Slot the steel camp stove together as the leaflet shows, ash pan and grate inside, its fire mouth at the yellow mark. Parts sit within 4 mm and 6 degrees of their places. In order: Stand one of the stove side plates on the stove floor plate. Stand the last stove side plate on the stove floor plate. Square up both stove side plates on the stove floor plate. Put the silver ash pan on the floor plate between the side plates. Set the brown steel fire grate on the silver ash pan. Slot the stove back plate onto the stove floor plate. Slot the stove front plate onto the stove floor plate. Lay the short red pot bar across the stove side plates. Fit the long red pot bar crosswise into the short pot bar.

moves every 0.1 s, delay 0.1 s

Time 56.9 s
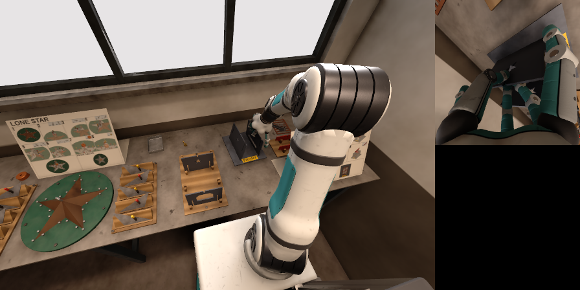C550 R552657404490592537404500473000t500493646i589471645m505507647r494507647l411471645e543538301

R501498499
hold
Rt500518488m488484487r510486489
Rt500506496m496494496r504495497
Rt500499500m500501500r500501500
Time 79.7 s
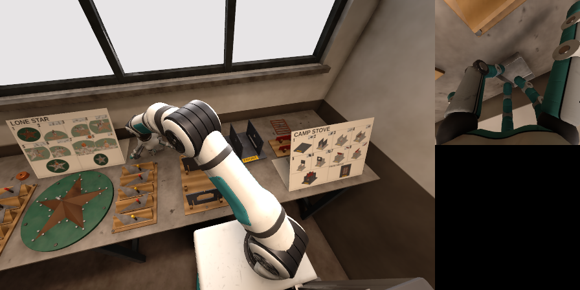C550 R414673394490593535474464589028t500478646i613464629m513518647r487518646l391465632e486563314

hold
R501500500t500502500m499498500r501499500
R501507502t500505500m497496500r503496500
R501515504
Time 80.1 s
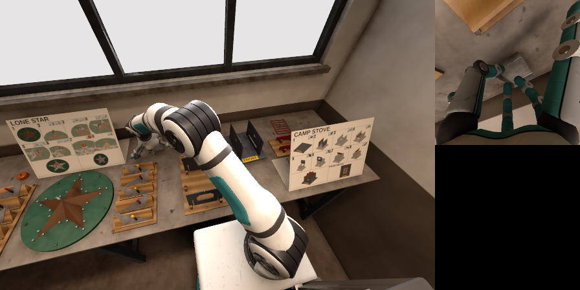C550 R413675395490593535474464589024t500480647i613464629m512516647r488517647l391465632e486564315

R501517504499500500500t500506497i499500501m496495497r503495497l497499497
R500515503t500501500i500499500m499499500r500499500
R500514502r500500501l498499498
R500512501m500500501l497499497
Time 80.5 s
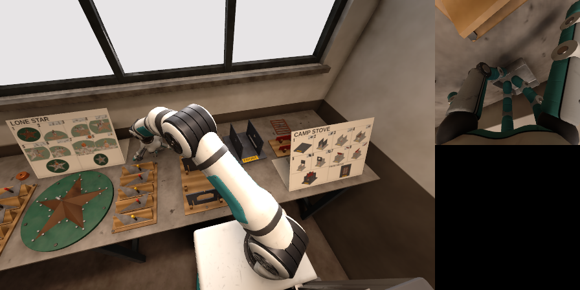C550 R413682397490594534474465590016t500484645i613463629m510513646r490513646l391465632e484568317

R501507500t500502500m499498500r502498500
R501503500t500506497i499501501m496495497r503496497l497499497
Rt500512493i497502503m493490493r507490493l500500499
Rt500516490i494503506m490486490r509487490l503501503
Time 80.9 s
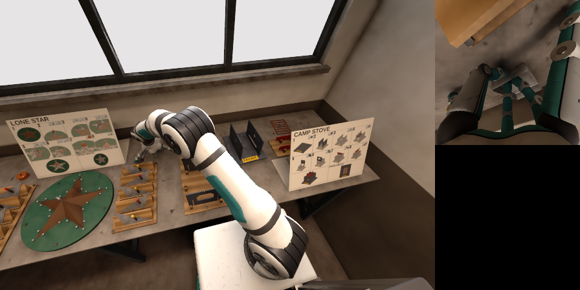C550 R413685397490594534474465590010t500487645i612463630m508511645r492512645l391465633e483570318

Rt500512493i493502506m493490493r507490493l505502504
Rt500515490i494502505m490487490r510488491l505501504
Ri494502504l504501503
Ri496501503r510488490l505502504
